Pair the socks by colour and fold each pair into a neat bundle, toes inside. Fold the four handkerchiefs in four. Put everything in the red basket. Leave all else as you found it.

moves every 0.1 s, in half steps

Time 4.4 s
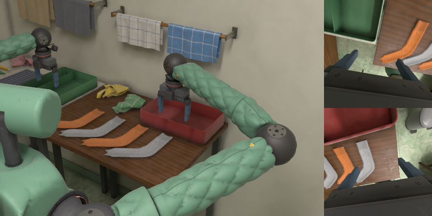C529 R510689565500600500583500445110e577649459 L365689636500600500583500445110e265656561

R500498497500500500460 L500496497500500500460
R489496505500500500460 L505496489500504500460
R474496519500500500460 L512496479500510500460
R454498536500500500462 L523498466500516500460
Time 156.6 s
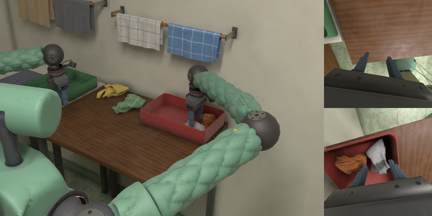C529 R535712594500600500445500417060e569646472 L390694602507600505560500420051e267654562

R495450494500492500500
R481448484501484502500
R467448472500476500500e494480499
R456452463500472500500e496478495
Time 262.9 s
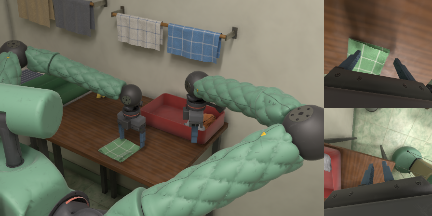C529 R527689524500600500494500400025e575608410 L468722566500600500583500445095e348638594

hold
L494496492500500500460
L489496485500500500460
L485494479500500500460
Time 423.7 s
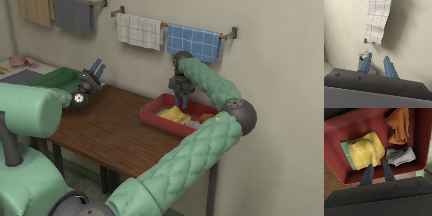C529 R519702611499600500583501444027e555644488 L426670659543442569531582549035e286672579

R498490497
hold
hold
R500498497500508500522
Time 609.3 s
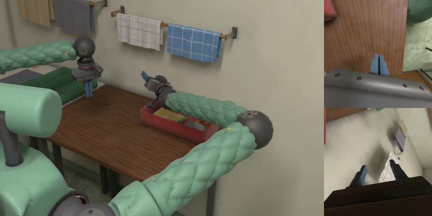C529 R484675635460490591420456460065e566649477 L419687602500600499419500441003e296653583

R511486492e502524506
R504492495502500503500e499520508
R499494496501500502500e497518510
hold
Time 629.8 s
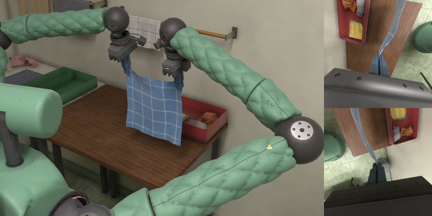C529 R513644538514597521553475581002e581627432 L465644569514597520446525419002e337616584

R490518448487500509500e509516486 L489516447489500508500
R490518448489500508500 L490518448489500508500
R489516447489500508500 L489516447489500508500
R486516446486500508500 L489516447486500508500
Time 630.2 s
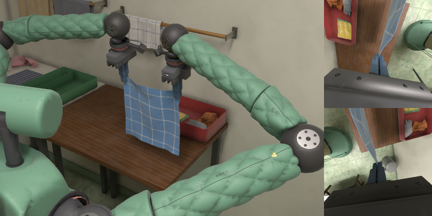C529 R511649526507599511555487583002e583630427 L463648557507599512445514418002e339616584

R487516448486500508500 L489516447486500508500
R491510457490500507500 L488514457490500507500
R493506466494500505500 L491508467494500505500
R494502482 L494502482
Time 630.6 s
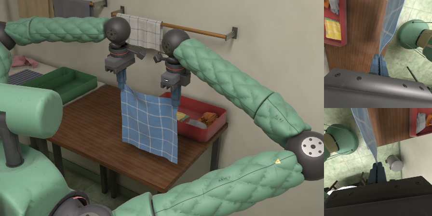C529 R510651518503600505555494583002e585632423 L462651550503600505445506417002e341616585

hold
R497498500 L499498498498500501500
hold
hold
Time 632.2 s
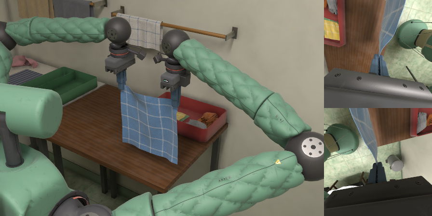C529 R510651518503600505555494583002e585632423 L462651549502600504445505417002e342616585

R488506474 L488506474
R482512458498500501500e506506481 L482512458498500501500
R478516449497500502500 L478518449497500502500
R477520448 L477520448497500502500
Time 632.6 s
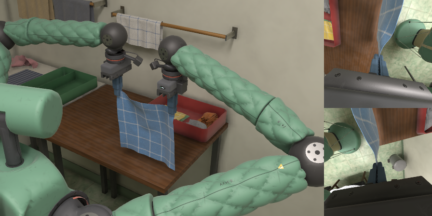C529 R506655509502600503555496583002e586633418 L458655541502600503445504417002e341615584

R478524449497500502500 L476526450496500501500e501506502
R477526455495500504500 L477528455494500502500
R477528458 L477528458
R476532460497500502500 L476530460497500502500
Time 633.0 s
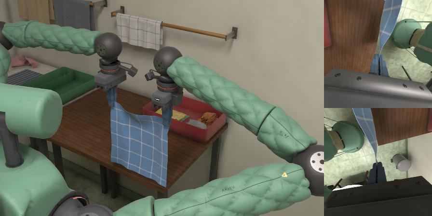C529 R502660501500600501555499583002e587636414 L455660532501600501445501417002e340616584

R475534462 L475534462
R473536463e505512489 L475538462
R474540464 L474540464
R477546468 L477546468e500514507
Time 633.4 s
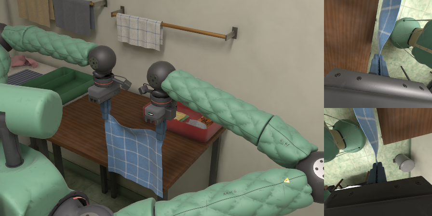C529 R497670492500600500555500583002e588638410 L449670524500600500445500417002e340618585

R481546474 L481546474e501516509
R488550484497500502500 L488550484497500502500e507522513
R495552494495500504500 L495552494e509530516
R500556503495500504500 L500556503495500504500e513536518
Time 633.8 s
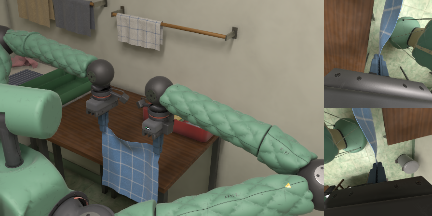C529 R495681490498600498555502583002e590643410 L448681521499600499445498417002e341621587

R502556506494500502500 L502558506494500505500e514540519
R504556509492500503500 L504558509492500503500e514542519
R505554511494500505500 L505554511492500503500
R508546514494500505500 L507546513494500505500
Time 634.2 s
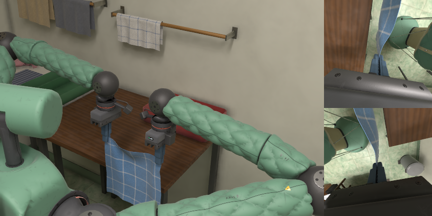C529 R497693492496600493555508583002e591649412 L449693524496600493445492417002e343628590

R509542516494500505500 L509540516494500505500
R514536522494500505500 L514536522494500505500
R518532529492500506500 L518532529491500504500
R521528536492500506500 L523530535491500504500e515532511
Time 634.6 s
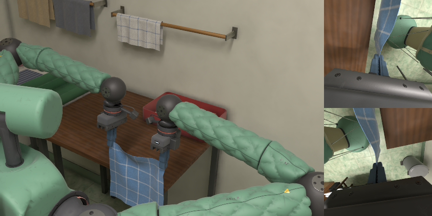C529 R500700497491599487555515582002e592655414 L452700529492599487445485418002e345635593

R525528541492500506500e499522526 L526528543492500506500
R528524546491500504500e500516527 L528524546492500506500
R528520546491500504500 L528520546492500506500
R528518546492500506500 L528518546492500506500
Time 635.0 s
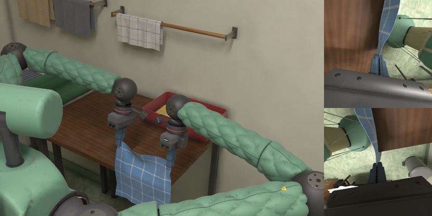C529 R506705505488598482554522581002e592658419 L458705537488598482446478419002e349640595

R528514546492500506500 L528516546492500506500
R530512545494500505500 L529512543494500505500
R528510546495500504500 L529510543495500504500e522516506
R529508543497500502500 L527508544497500502500
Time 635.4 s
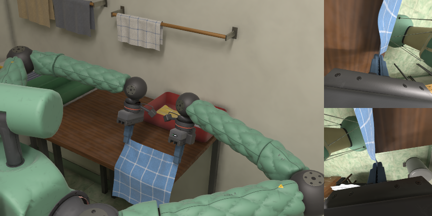C529 R513709516484596476553529580002e591662424 L465709548484596477447472420002e353644596

R527506544497500502500e493508535 L527506544496500501500
R528506546497500502500e493506535 L530506545496500501500
R528504546496500501500e493508537 L530506545497500502500
R530504545496500501500e491506539 L530504548495500504500
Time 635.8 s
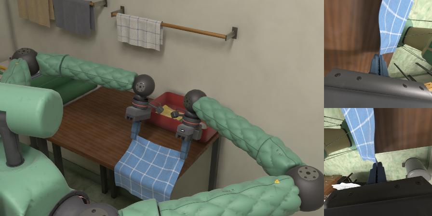C529 R519711526482595473552532579002e590662429 L471711558482595474447468421002e357647597

R528502546497500502500 L530504548
R528502546497500502500 L528502546497500502500
R528502546 L530500545e536510501
R530502548 L531502547e536510501
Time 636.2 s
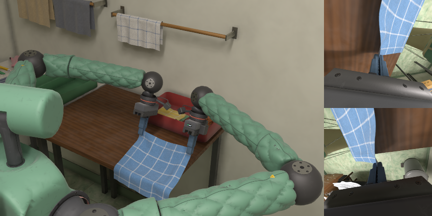C529 R526712536481594471552535578002e589663436 L478712568481594471448465422002e362649597

R531500547 L530502548e536512501
R530500548 L530502548e537512500
R528502546 L528502546
R528502546 L530502545
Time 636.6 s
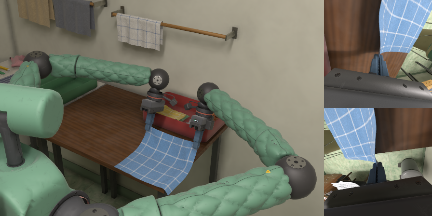C529 R532712545481594471552535578002e587664442 L484713576481594471448465422002e368650597

R530500548 L531500547
R531500547e485504541 L530500548
R527498544e483502542 L528498546
R523496538e483504542 L524498537
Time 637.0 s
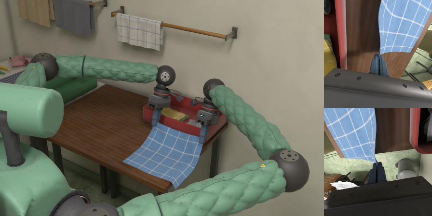C529 R538713555481594471552535578002e584663449 L490713586481594471448465422002e374651597

R516498525e488510531 L516498525
R507496513e492510520 L508498514
Re495508514
R499498498
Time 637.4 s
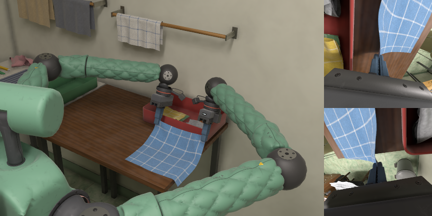C529 R541713558481594471552534578002e583664451 L493713590481594472448466422002e377651597

R499498498
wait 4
L497496500
hold
hold
hold
R493492493503500498500 L493494493503500498500
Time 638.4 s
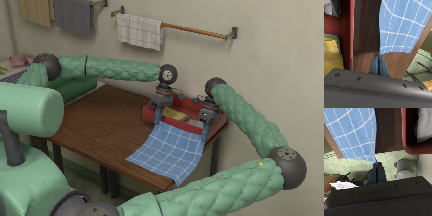C529 R541713558481594471552534578002e583664451 L493713590481594472448466422002e377651597

R489488485506500495500 L488488484506500495500
R482482476510500493500 L482482476510500493500
R478482469513500493500 L481480470511500492500e482486498
R477482468514500492500e508492474 L477482468513500491500
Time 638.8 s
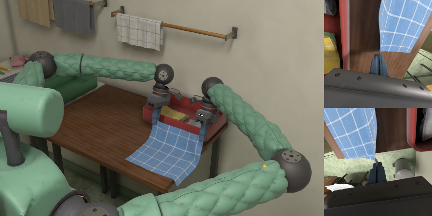C529 R538711554485596477553527580002e585662446 L490711586485596478447473420002e371648597

R478486466514500492500 L478486466513500491500
R477488468513500491500 L477490468513500491500
R477494468513500491500 L478492466513500491500
R477496468515500489500 L478496466515500489500
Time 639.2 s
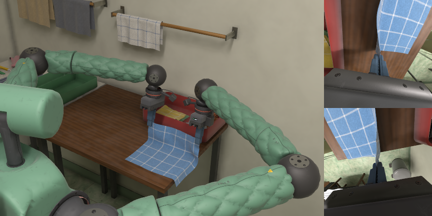C529 R534709548491599486554517582002e588660438 L486709580491599486445483418002e364645596

R478498466516500488500 L477498468516500488500
R475500466517500490500 L475500466516500488500e479490498
R475500466517500490500 L475502466517500490500
R477502468517500490500 L477502465517500490500
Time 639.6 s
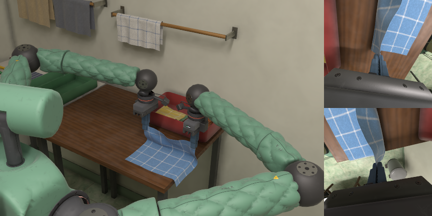C529 R529709540499600500555501583002e590660430 L481709572500600499445499417002e358642596

R477504468516500488500 L477504465516500488500
R477504468516500488500 L477504468516500488500
R477504468516500488500e505502476 L476506470516500488500
R477506468516500491500e504500478 L478508469515500489500
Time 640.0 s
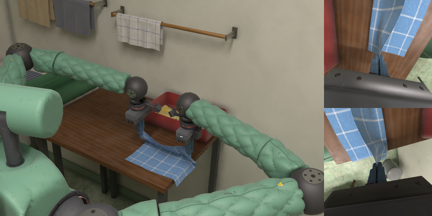C529 R525711534508599512555486583002e591660424 L477711566508599512445514418002e352641595

R477508468515500489500 L477510468515500489500
R479512468515500489500 L478512469516500491500
R479516471515500489500 L479514471516500491500e497498500
R479520471516500491500 L481518470515500489500
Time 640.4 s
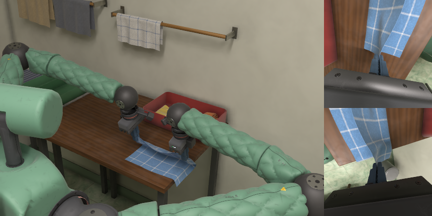C529 R520714527515596522553473580002e592660418 L473714559515596522447527420002e350640595

R479522471516500491500 L479520468515500489500
R482520471513500491500 L479522471513500491500
R480522472513500491500 L480522472513500491500
R481524474513500491500 L481524474513500491500
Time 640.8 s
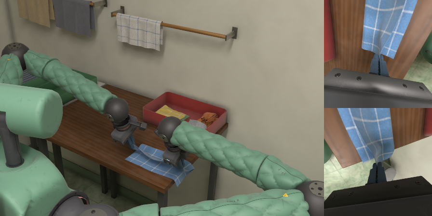C529 R517719522521592532551461577002e593664415 L469719553521592532449538423002e349641595

R482526476511500492500 L482526476513500493500
R485520479510500493500 L485522479511500495500
R488514484506500495500 L488516484506500495500e511510502
R493508490503500498500 Le506506501
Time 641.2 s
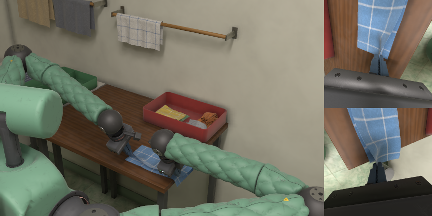C529 R514723517526589539549454574002e594667414 L466724549525589539451546426002e351643596

L496500498502500499500
hold
R498496501
hold
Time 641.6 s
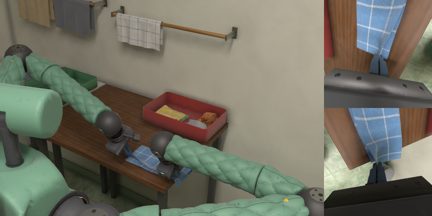C529 R514724517526588539549453574002e594667413 L466724549526588539451547427002e351643596

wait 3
R497498500
hold
hold
R498498501
hold
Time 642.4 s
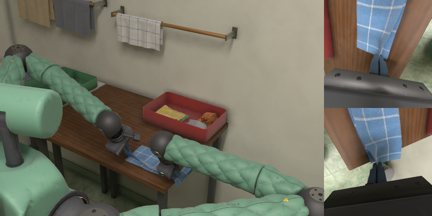C529 R514724517526588539549453574002e594667414 L466724549526588539451547427002e351642596

R497498500
hold
R497496500500500500518 L499498498500500500518
hold
hold
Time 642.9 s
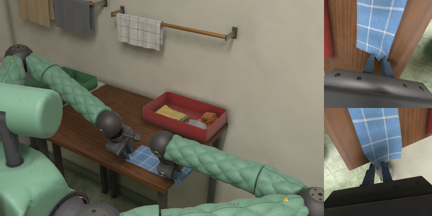C529 R514724518526589539549454574019e594667414 L466724549526588539451547426020e352642596

hold
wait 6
R495496494 L494496495
R492494489 L490494490498500501500
R488490484497500502500 L487490485497500502500
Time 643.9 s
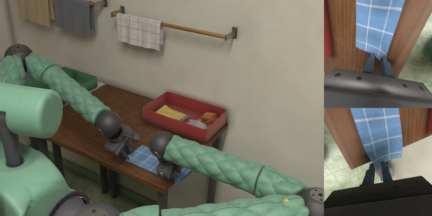C529 R513724516525589539549454574020e594667413 L465724548525589538451546426020e351642596

R487488482495500504500 L485488483496500501500
R489484485494500505500e500490497 L488486487492500503500
R495482489492500503500e498488501 L491484491492500506500
R500480493491500504500e500488497 L494480495492500506500
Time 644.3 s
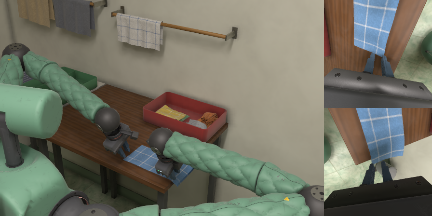C529 R512721513523591534550459576020e594665413 L463721545522591534449541424020e350641595

R500480493490500507500e499490496 L492480496490500507500
R501476492490500507500 L492478499490500507500
R501474492490500507500 L492478499490500507500
R503476493492500506500 L494480499491500504500
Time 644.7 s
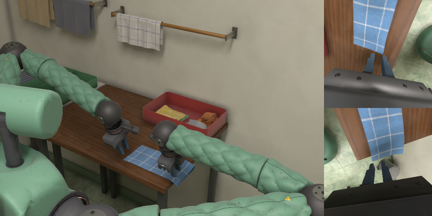C529 R512717512518594528552467579020e593662411 L462717545518594528448533421020e347639594

R503482493494500505500 L494484499e493494497
L497490500497500502500e500496500
R499494498
L499498498
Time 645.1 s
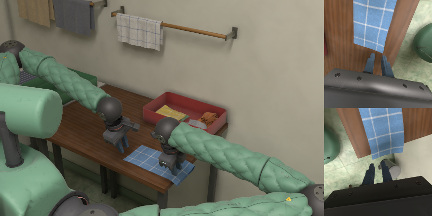C529 R513715511517595526553469579020e593661410 L462716545517595525447530421020e346638594

hold
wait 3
R498498504502500499500
R500498510506500501500
R501498519510500503500
